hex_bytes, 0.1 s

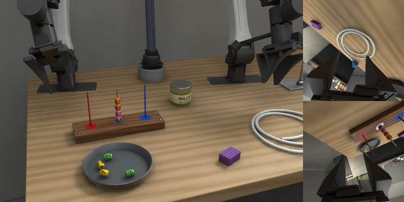R -237 354 797, 27 79 -56, 96 -21 17, 54. L 329 367 865, 4 84 -53, 68 37 63, 75. Camera 1277, 0 45 89, 100 1 0

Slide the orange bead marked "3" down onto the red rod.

8218C48157E277F7675FA800800800800800800000
